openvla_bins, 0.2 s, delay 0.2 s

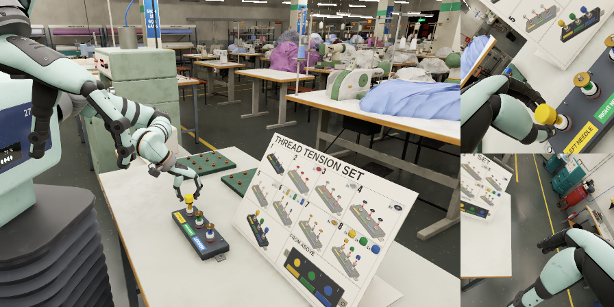R -153 -2 313, 1 93 37, 99 5 -14, 81, tips 13 -10 103, 18 89 104, 3 90 105. L -125 128 914, 2 93 36, -93 15 -34, 28, tips 12 -19 105, 20 -59 105, 5 -60 106. Base. Camera 1336, -1 -93 -37

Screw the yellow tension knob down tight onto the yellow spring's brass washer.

128 128 128 128 128 128 255 128 128 128 128 128 128 128 128 128 128 128 128 128 128 127 88 128 128 128 128 128 128 128 128 128 128 128 128
